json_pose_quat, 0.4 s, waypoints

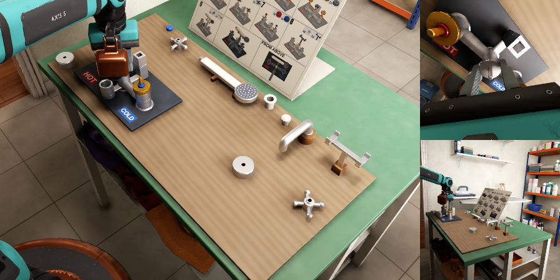R 519 270 87, 0 1 -100, 87 -49 0, 37. Camera 198 -506 790, 39 49 -78, 79 -61 1
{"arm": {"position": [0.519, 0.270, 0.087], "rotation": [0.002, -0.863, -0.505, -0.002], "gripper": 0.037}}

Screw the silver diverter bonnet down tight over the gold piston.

{"arm": {"position": [0.519, 0.268, 0.088], "rotation": [0.001, -0.933, -0.359, 0.000], "gripper": 0.052}}
